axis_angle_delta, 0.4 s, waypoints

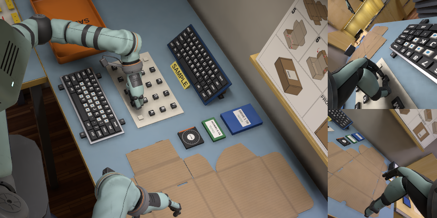R 445 -260 202, 0 0 -100, 100 0 0, 81, tips 13 -10 103, 18 89 104, 3 90 105. L 513 209 11, 1 0 -100, -18 98 0, 6, tips 15 -25 90, 15 -50 92, 5 -36 59. Base. Camera 238 -795 1393, 21 56 -80, 96 -26 7

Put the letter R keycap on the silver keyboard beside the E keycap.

right position: 0.0 0.0 0.0
left position: -1.4 0.7 1.9; gripper: 0.2; thumb: 0.0 -0.2 -0.1; index: 0.0 0.3 -0.1; middle: 0.0 0.0 -0.2
base: 0.0 0.0 0.0
